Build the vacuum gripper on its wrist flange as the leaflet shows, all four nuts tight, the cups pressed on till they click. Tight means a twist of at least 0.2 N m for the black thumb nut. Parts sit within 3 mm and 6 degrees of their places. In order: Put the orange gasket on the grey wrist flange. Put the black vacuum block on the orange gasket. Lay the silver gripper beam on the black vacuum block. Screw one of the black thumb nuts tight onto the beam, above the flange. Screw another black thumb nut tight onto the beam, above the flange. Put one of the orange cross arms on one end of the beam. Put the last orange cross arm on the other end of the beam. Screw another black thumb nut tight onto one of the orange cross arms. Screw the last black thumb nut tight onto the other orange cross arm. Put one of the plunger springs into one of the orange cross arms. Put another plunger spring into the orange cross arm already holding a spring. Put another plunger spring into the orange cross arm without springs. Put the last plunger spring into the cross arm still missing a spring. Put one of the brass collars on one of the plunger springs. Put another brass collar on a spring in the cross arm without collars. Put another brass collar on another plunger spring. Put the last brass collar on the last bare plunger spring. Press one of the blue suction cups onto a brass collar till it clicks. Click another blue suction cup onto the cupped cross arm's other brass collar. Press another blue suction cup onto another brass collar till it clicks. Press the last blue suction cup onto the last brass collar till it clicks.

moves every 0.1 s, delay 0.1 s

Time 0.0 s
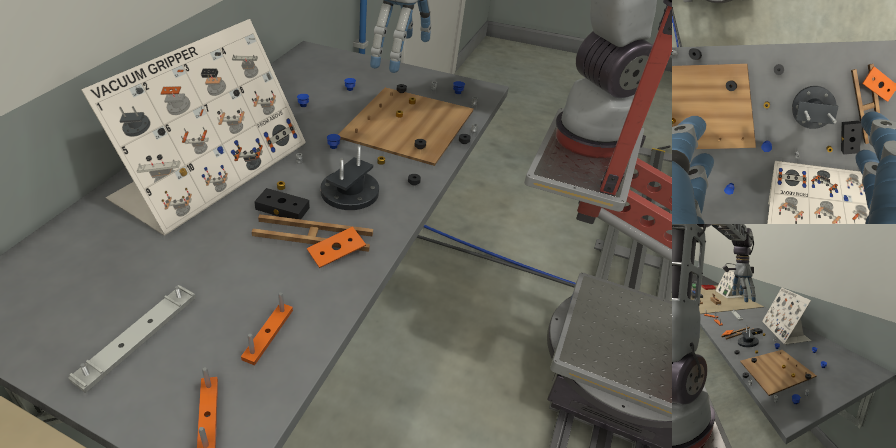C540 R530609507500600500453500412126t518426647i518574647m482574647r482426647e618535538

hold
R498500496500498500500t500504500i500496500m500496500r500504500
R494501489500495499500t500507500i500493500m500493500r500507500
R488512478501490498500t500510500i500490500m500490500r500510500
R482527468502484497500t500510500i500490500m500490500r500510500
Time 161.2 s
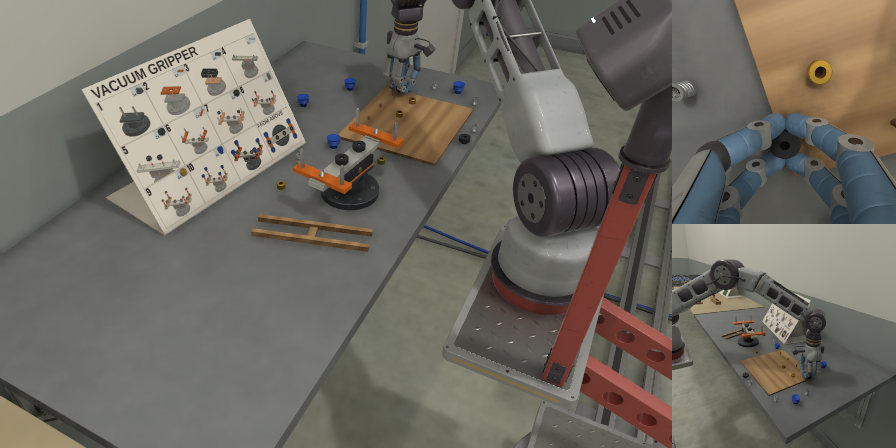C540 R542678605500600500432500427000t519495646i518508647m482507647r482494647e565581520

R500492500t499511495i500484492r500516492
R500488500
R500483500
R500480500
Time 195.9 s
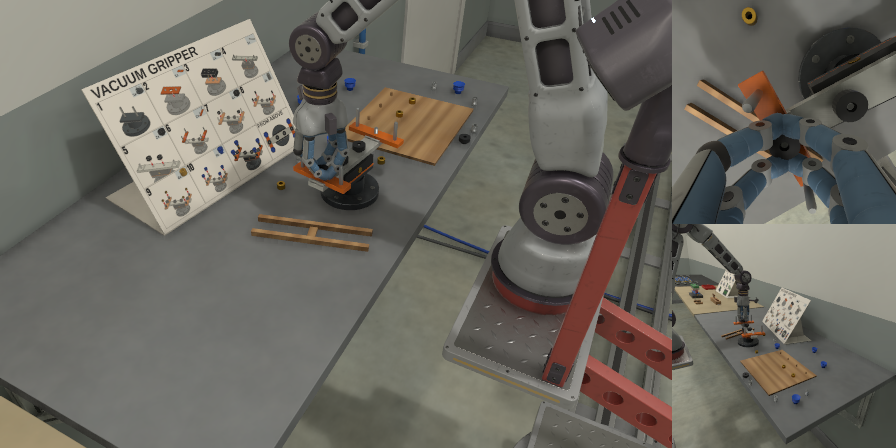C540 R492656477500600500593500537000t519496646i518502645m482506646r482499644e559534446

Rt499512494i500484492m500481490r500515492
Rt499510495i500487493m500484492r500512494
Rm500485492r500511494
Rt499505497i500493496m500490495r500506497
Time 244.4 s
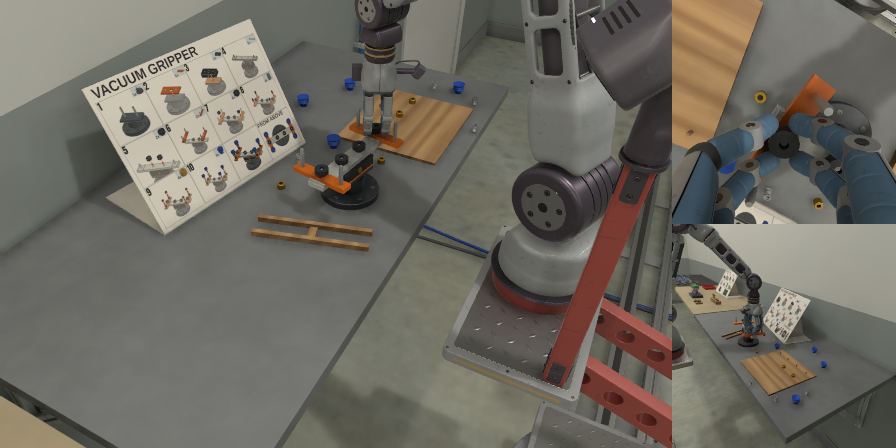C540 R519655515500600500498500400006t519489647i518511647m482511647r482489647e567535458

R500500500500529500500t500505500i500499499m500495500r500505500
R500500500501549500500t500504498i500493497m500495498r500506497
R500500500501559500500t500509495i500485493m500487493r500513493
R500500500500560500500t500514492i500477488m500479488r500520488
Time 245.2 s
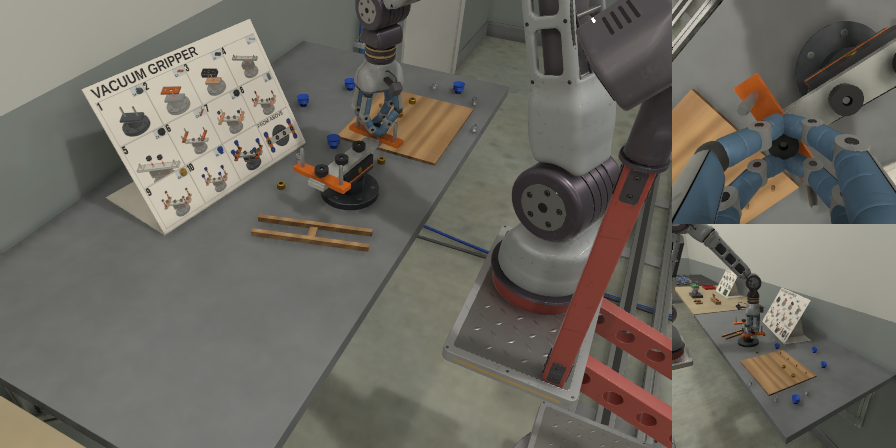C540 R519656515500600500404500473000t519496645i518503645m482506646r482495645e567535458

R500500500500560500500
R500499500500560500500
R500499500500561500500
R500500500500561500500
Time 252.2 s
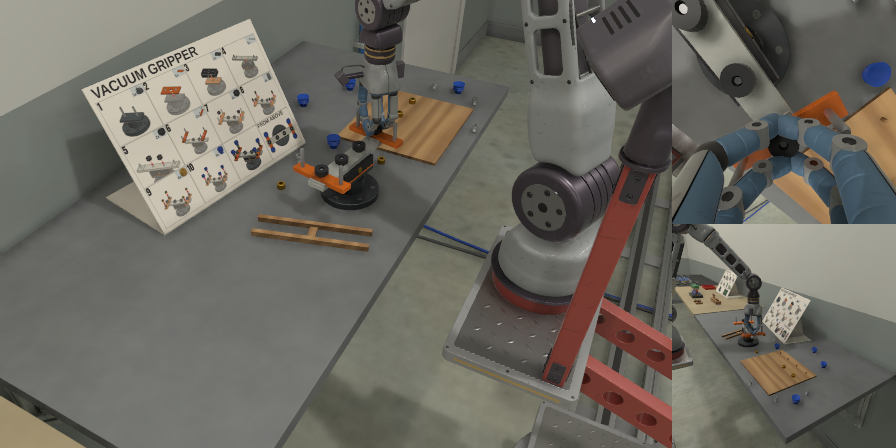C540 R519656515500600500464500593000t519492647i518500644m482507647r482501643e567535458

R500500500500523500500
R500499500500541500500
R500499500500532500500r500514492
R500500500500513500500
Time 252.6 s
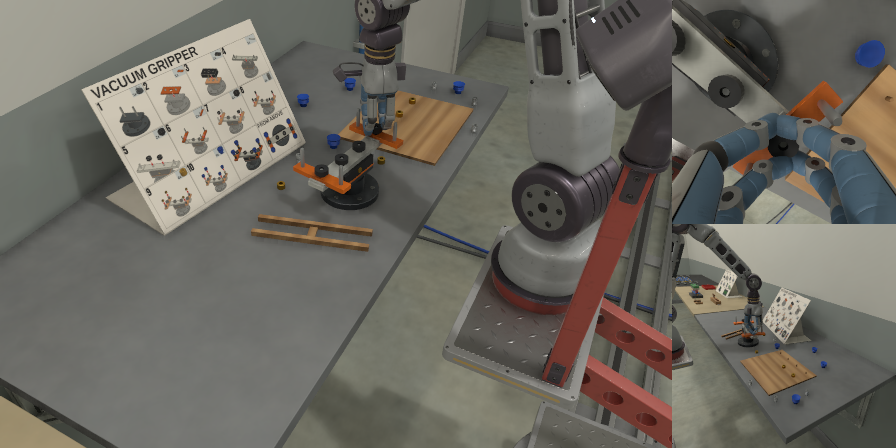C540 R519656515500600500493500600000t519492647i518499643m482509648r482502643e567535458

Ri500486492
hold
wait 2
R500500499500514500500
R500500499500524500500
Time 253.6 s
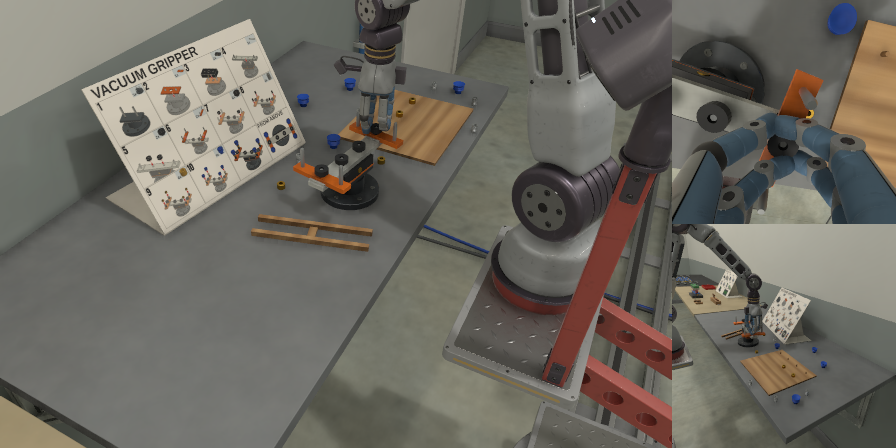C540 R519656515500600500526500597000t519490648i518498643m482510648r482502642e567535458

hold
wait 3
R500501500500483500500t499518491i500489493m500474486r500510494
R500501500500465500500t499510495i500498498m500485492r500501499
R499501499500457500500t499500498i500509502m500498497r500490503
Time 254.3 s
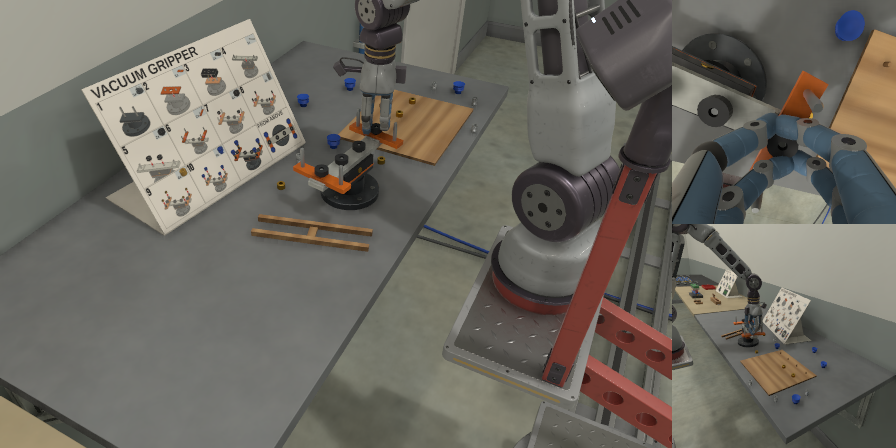C540 R520656515500600500509500600000t519491648i518500643m482510648r482501643e567535458

R500500499500456500500t500496499i500512504m500503499r500487504
R500500500500455500500r500487504
R500499500500457500500i500509503r500488503
R499494500500464500500i500509502r500488503
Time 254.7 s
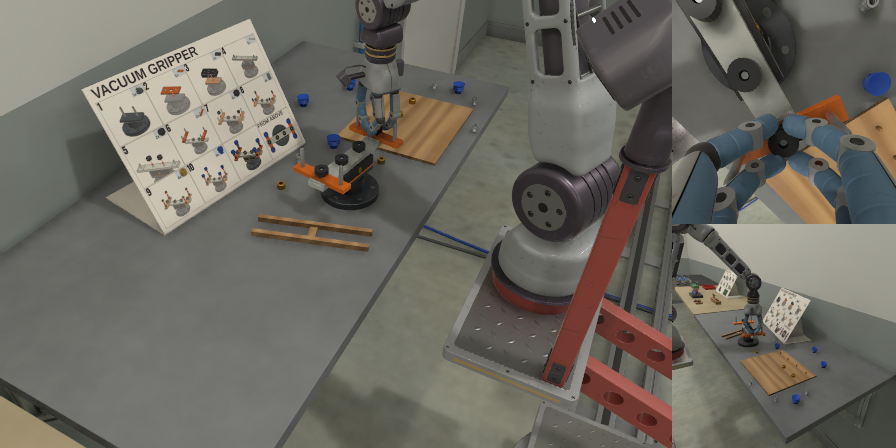C540 R520655515500600500454500589003t519488646i518507645m482511647r482494645e567535458

R500487500500470500500i500504501r500495501
R500489500500462500500i500501500r500501500
R500495500500449500500i500498499r500503499
R500499500500441500500r500503499
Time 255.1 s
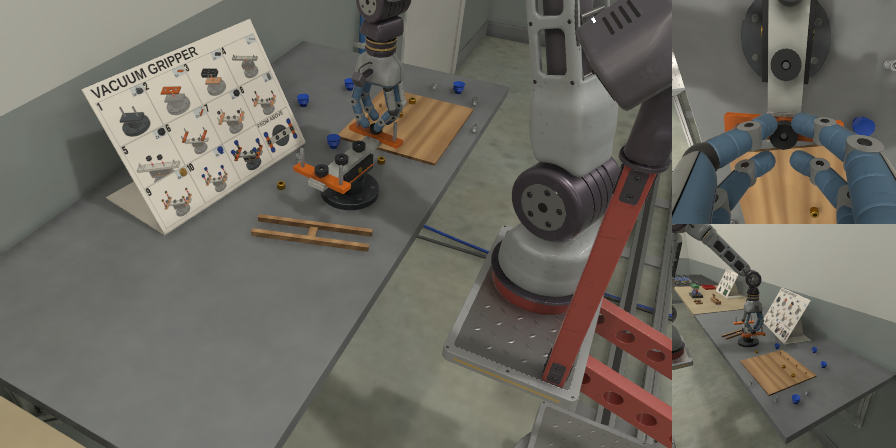C540 R519652515499600500410500544011t519487646i518514647m482512647r482485647e569534456

R500501500500442499500r500502500
R500508500500454499500i500499500
R500515500500469500500
R500512500500484500500
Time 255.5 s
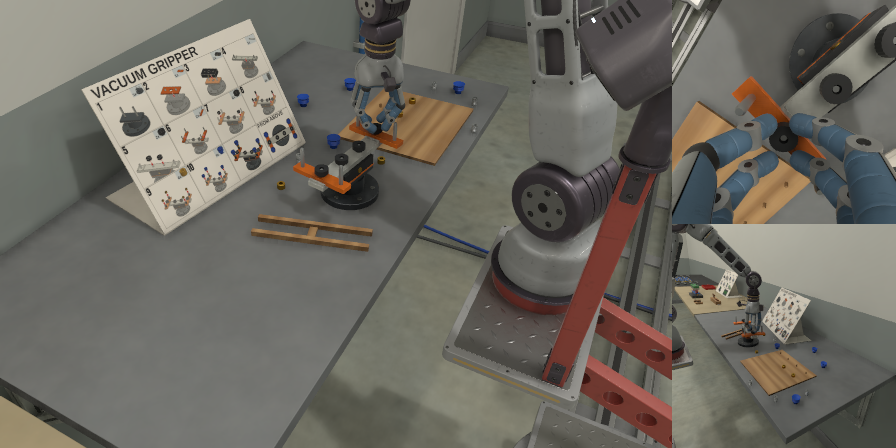C540 R519653515500600500403500478009t519487646i518513646m482513647r482487647e568534457

hold
hold
hold
R500500500500501500500t500503500i500497500m500496500r500504500
R500500500500502500500t500505500i500495500m500494500r500506500
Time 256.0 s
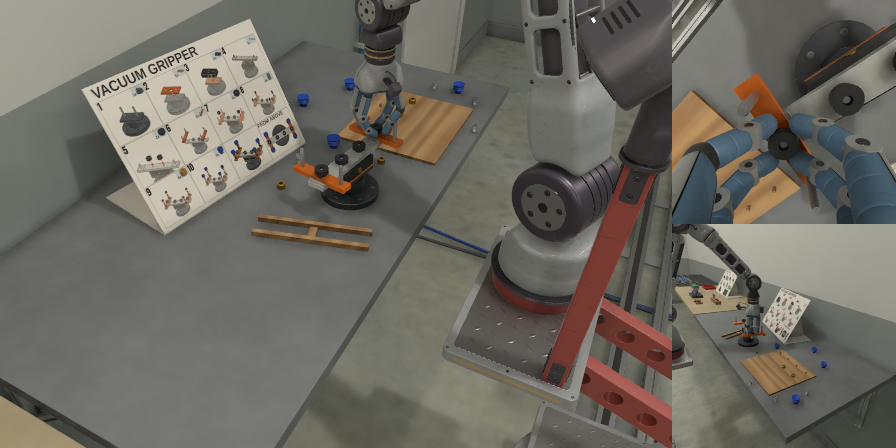C540 R519656515500600500407500464009t519487646i518512646m482513647r482487647e567535458

R500500500500504500500
R500500500500510500500t500505500i500495500m500494500r500506500
R500500500500525500500t500505500i500500499
R500500500500541500500t500507497i500489495m500488494r500512494
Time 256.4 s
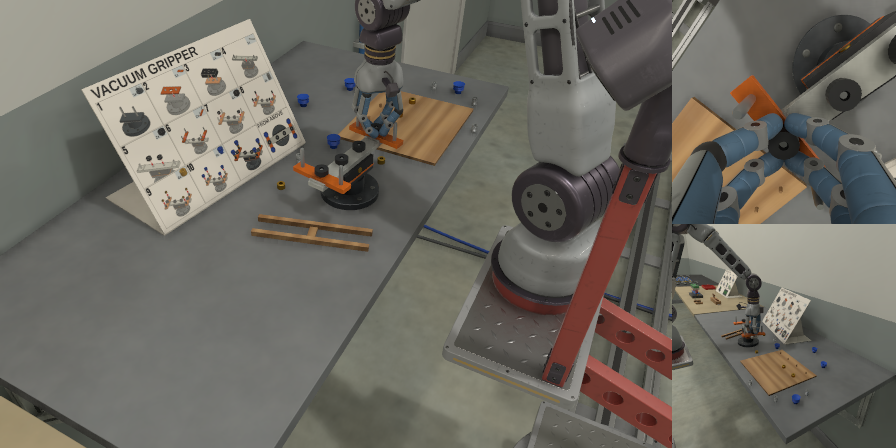C540 R519656515500600500403500475000t519492647i518508647m482507648r482492648e567535458

R500500500500549500500t500514491i500478487m500477486r500523486
R500500500500551501500t499523486i500468480m500466477r500532478
R500500500500551501500t499520489i500472483m500470481r500529481
R500499500500551500500r500528482
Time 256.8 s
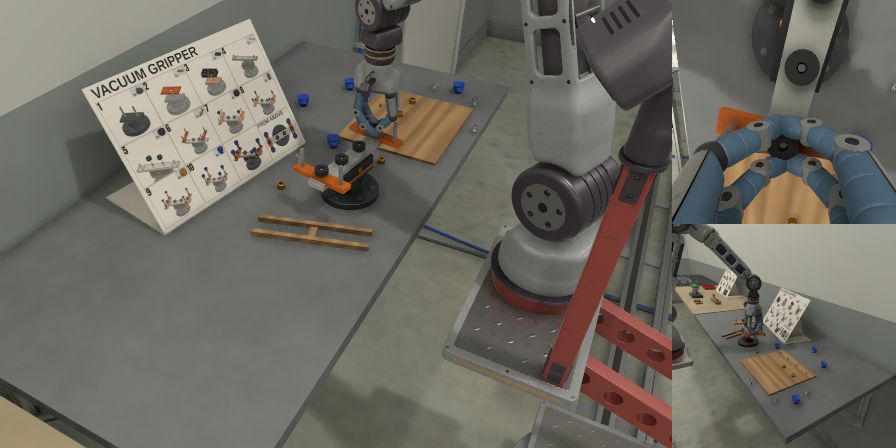C540 R519656515499600500410499544000t519495645i518502644m482505646r482498644e567535458

R500499500500552500500m500467480
R501499499500548500500m500466478
R500499500500531500500t500523486
hold
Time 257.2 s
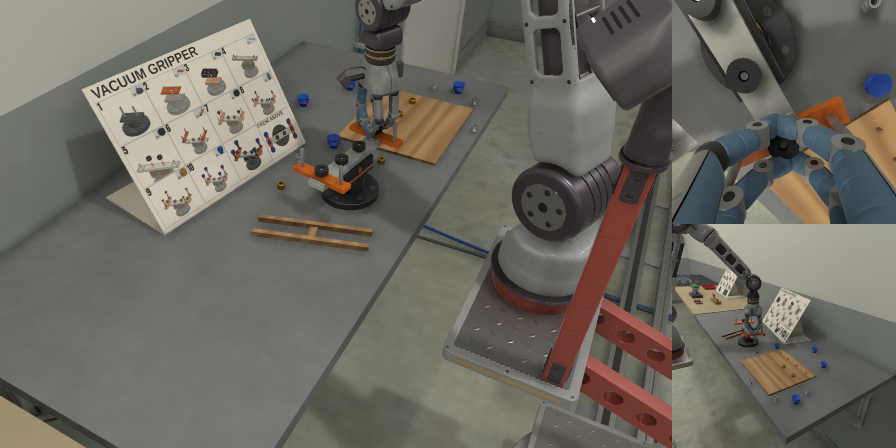C540 R519656515500600500454500589000t519493647i518499643m482508648r482501644e567535458

Rr500524484
Rm500463476
R500499500500501500500
hold
R500499500500507500500
R500499500500519500500
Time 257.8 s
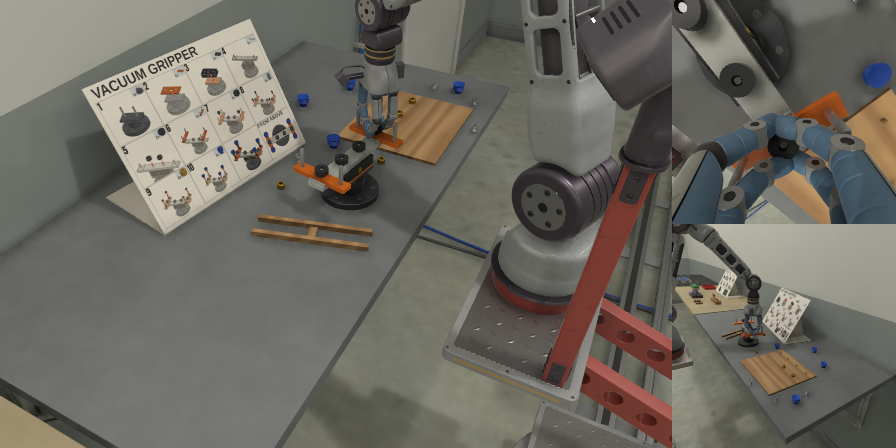C540 R519656515500600500463500593000t519491648i518499643m482510649r482502643e567535458

R500499500500522500500
R500500499500513500500
Rm500462476
hold
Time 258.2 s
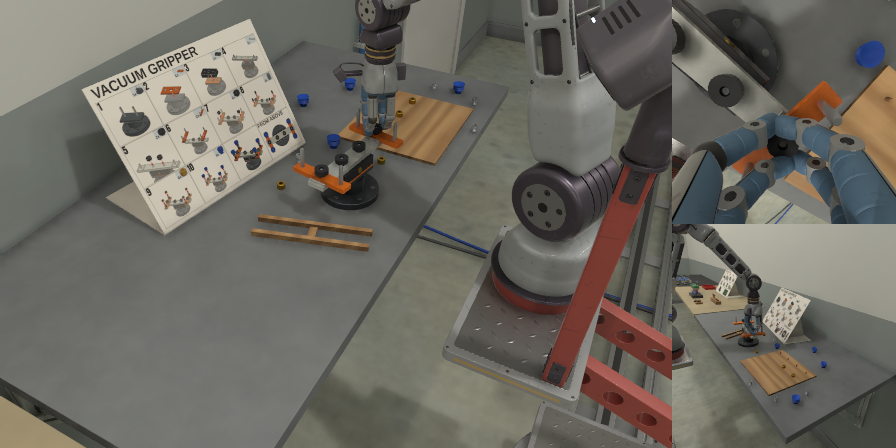C540 R520656515500600500484500599000t519491648i518498643m482510649r482503643e567535458

hold
R499500500500514500500
R499500500500524500500
R499500500500519500500
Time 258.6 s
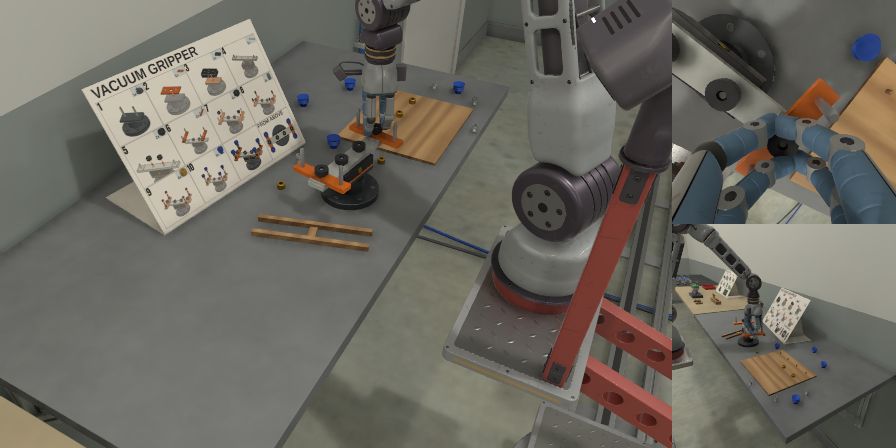C540 R520656515500600500496500600000t519490648i518498643m482511649r482503643e567535458

hold
R499502499500503500500
hold
hold
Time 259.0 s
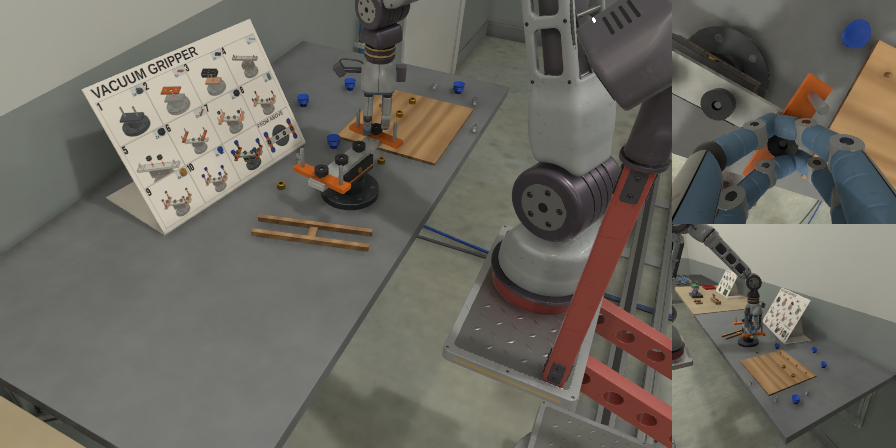C540 R519655515500600500507500600000t519490648i518498643m482511649r482504643e567535458

R500502500500514500500
R500502500500524500500
R500502500500519500500i500478485
hold
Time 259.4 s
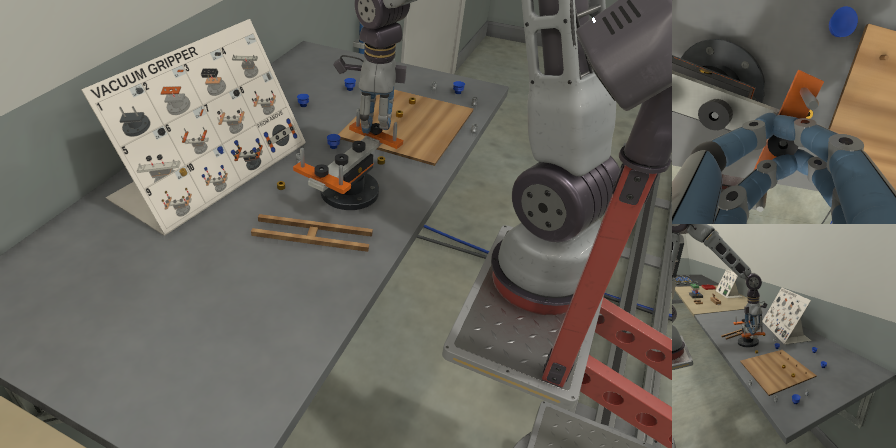C540 R519655515500600500526500596000t519489648i518497642m482512649r482505642e567535458

hold
hold
R500502499500490500500t499524487i500483488m500464479r500516488
R500500499500478500500t499508494i500501498m500484490r500498498
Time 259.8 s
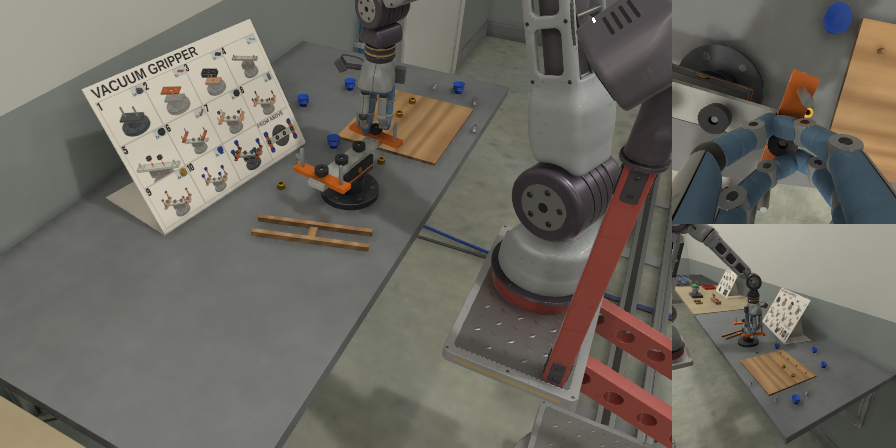C540 R519655515500600500528500596000t519489648i518497642m482512649r482505642e567535458

R500500500500473500500t500489498i500523503m500508496r500476503
R500500500500474500500t500481499i500529504m500518498r500469504
R500497500499480500500i500527505m500518500r500471505
R500493499499487500500i500517502r500478503
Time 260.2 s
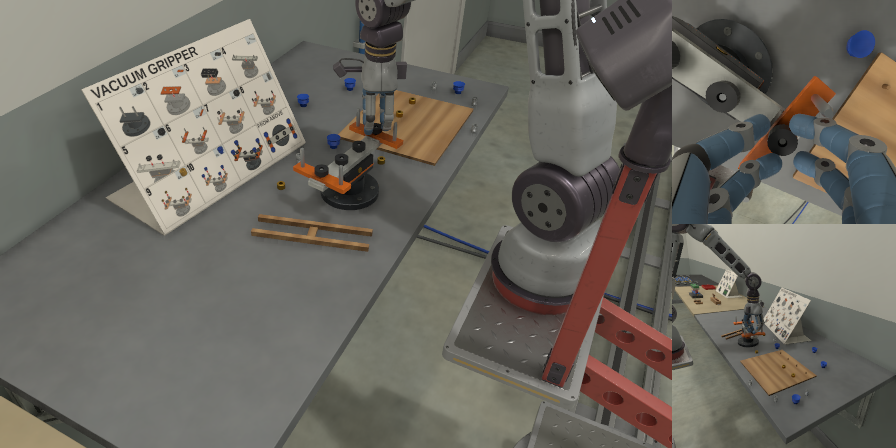C540 R519654515500600500492500600025t519477646i518518645m482520646r482483645e568534458

R500487500500493500500i500507500r500492501
R500484500501496500500i500502500r500498500
R500483500
R499484500r500501500
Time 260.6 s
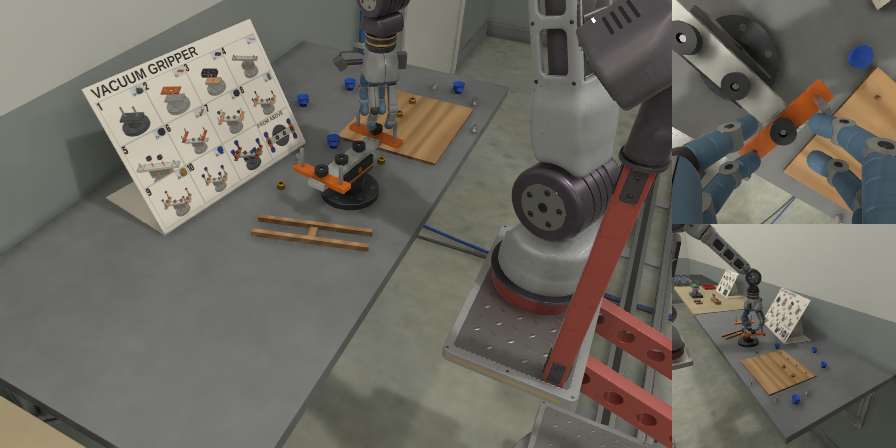C540 R519650515500600501482499598042t519471646i518529646m482528646r482470646e569533455

R493484502499502500500
R485486504499504500500
R470493507500507500500
R456500509500510500500
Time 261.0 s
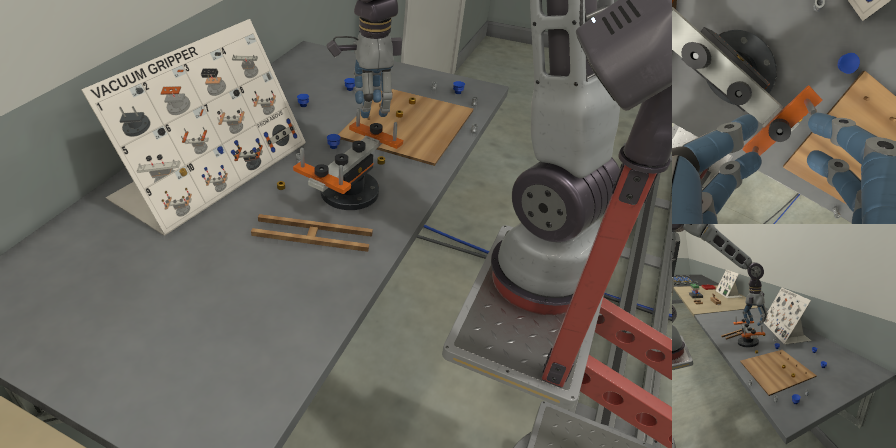C540 R515643516500600500486500599041t519471646i518529646m482528646r482471646e570533454

R448509511500513500500
R447516512500514500500
R449523511500514500500
R454530510500514501500
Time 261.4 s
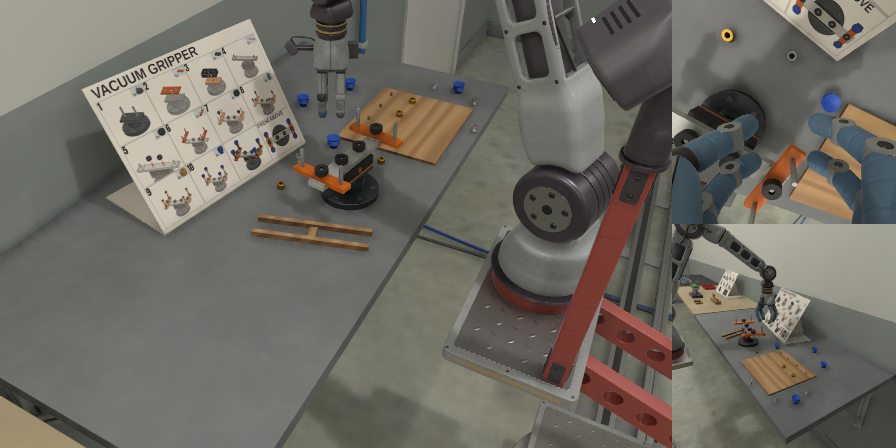C540 R493647521501600500505500600041t519471646i518529646m482528646r482471646e556539463

R468539507500513501500
R484544504500511501500
R495538501500506501500
R499527500
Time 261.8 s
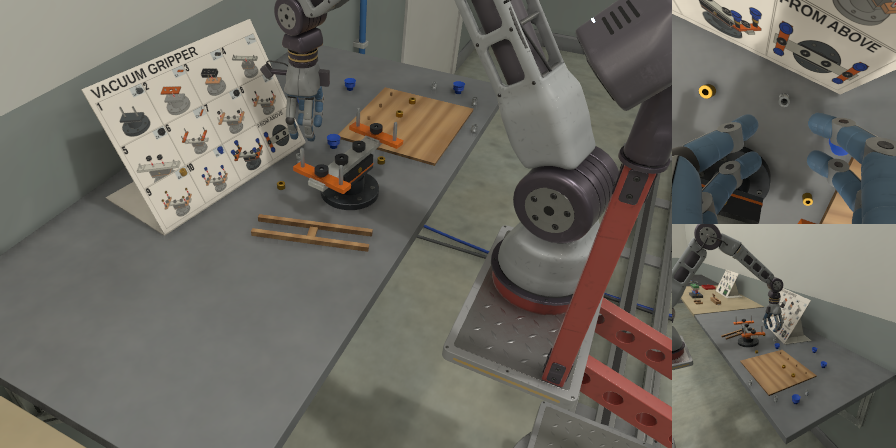C540 R482661523501600499521501598041t519471646i518529647m482528646r482471646e543548472

R500514500
R501505500501500500500
hold
R500500500
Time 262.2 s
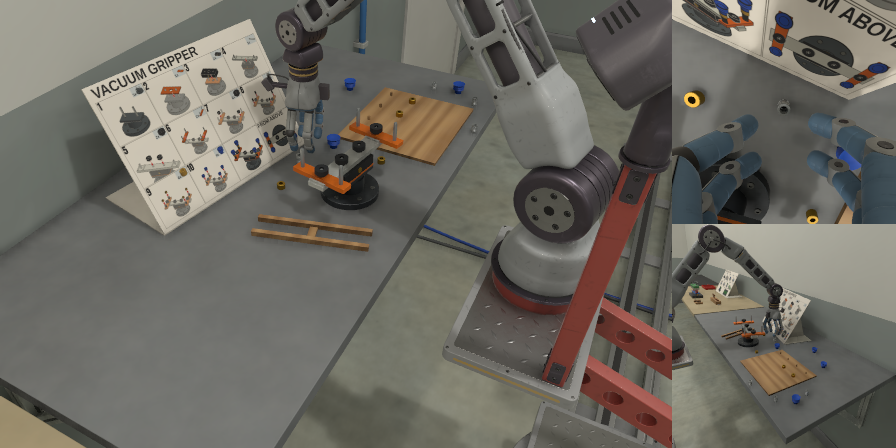C540 R482669523500600500522500597041t519471646i518529647m482528646r482471646e540551474

R500501500t500501500i500498500m500499500r500501500
R500508500t500504500i500495500m500495500r500505500
R500514500
R500518500t500504500i500495500m500495500r500505500
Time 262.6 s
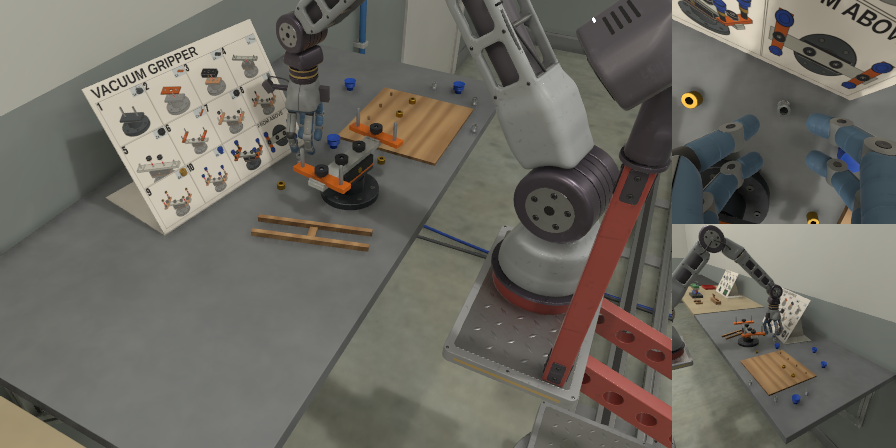C540 R482671523500600500522500597036t519473646i518526646m482526646r482474646e540551474

R501517500t500504500i500495500m500495500r500505500
R501516500t500504500i500495500m500495500r500505500
R500512500t500504500i500495500m500495500r500505500
R500509500t500504500i500495500m500495500r500505500
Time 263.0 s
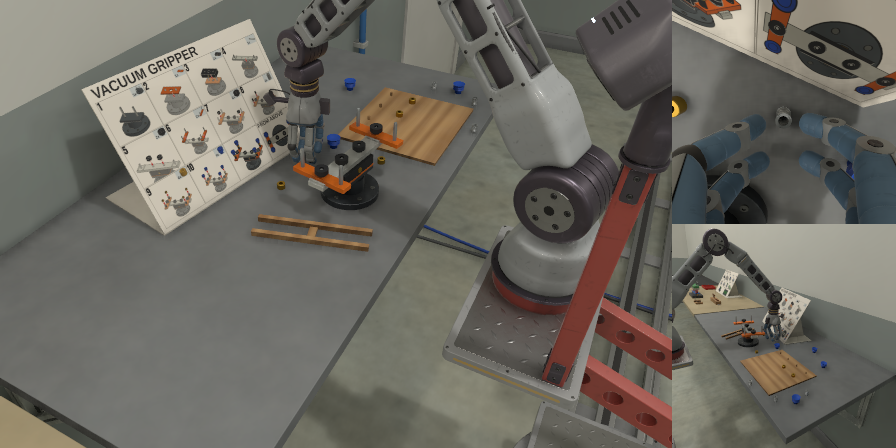C540 R482678523500600500522500597026t519478646i518520646m482520646r482479646e537554476

R500506500t500504500i500495500m500495500r500505500
Rt500504500i500495500m500495500r500505500
R500501500t500504500i500495500m500495500r500505500
Rt500504500i500495500m500495500r500505500
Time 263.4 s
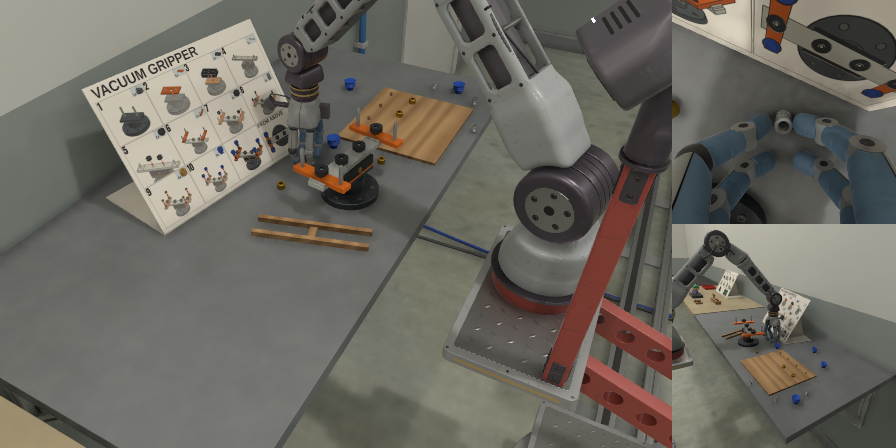C540 R482680523500600500522500597015t519483646i518515647m482515646r482485646e536555477

Rt500504500i500495500m500495500r500505500
Rt500499500i500499500m500495500r500505500
Rm500495500r500505500
Ri500500499m500495500r500505500
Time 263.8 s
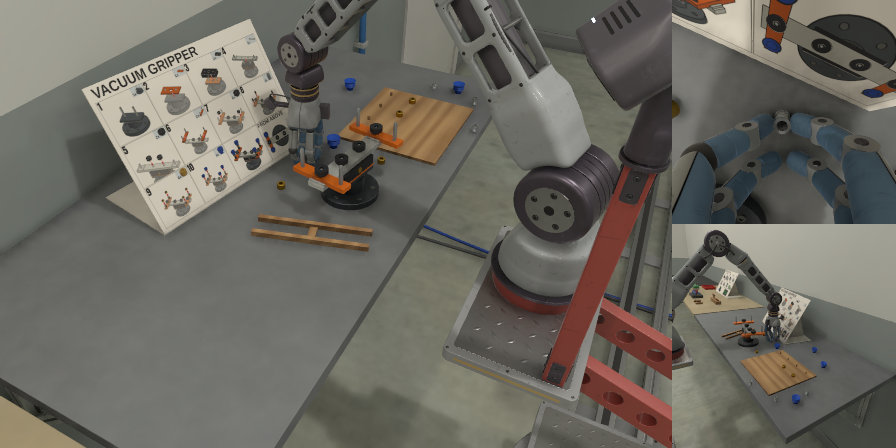C540 R482680523500600500522500597012t519485647i518513647m482509647r482491647e536555477

Ri500498499m500498500r500503500
Rt500504499i500493498m500496498r500504498
Rt500508498i500488496m500491495r500509495
Rt500510496i500486494m500488493r500512493
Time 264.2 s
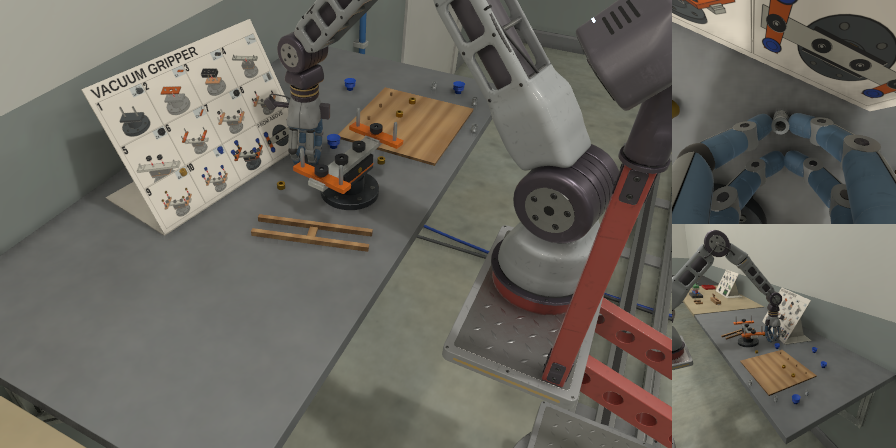C540 R482680523500600500522500597012t519484646i518511646m482507647r482493647e536555477

hold
Rt500510497r500511495
Rt500509497m500489495
R500498500
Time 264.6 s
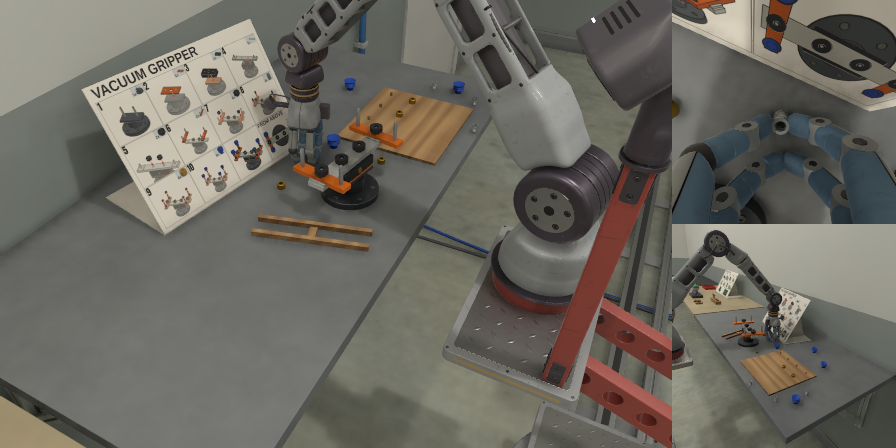C540 R482680523500600500522500597008t519485646i518510646m482506645r482494645e536555477

R500496500
R500492500
R500489500
R500483500
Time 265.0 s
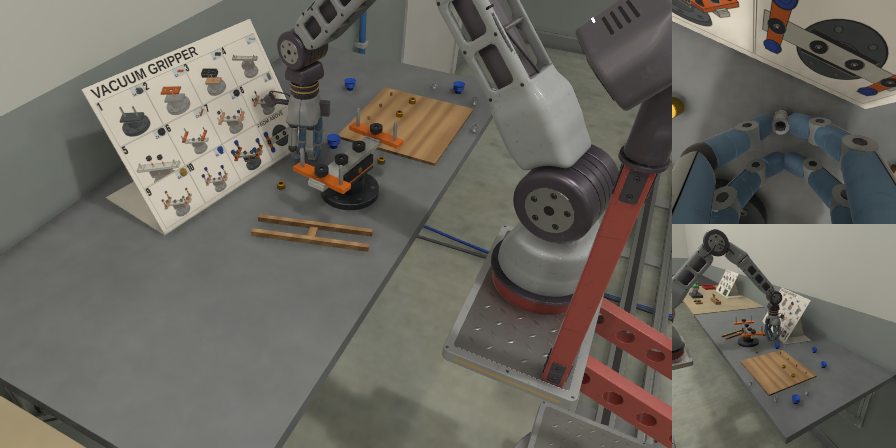C540 R482678523500600500522500597008t519485646i518510646m482506645r482494645e537554477

R500480500
R500481500
R500486500
R500492500
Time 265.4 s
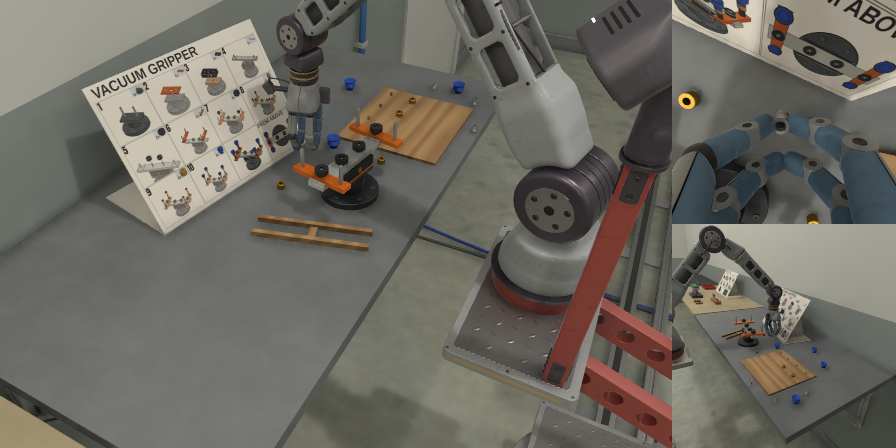C540 R482670523500600500522500597008t519485646i518510646m482506645r482494645e540551474

R500497500
hold
hold
R501490500
R503478500500499500500
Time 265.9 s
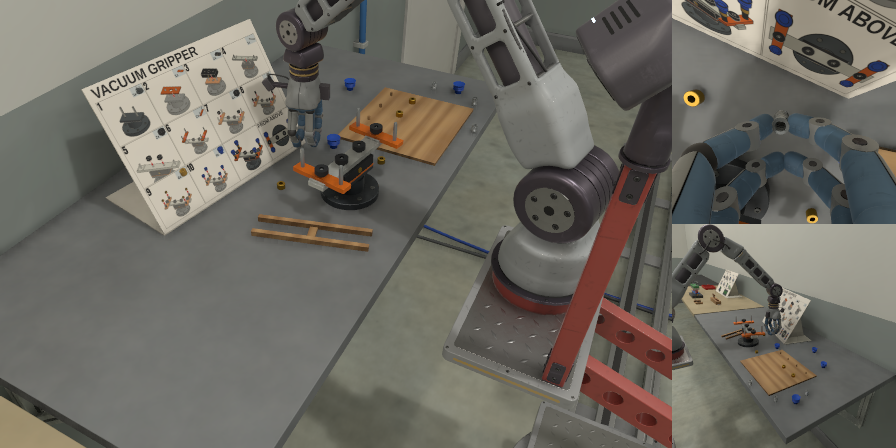C540 R482669523500600500522500597008t519485646i518510646m482506645r482494645e540550474

R512465501499490500500
R522458502499479500500
R533454502498471501500
R540458502498467500500
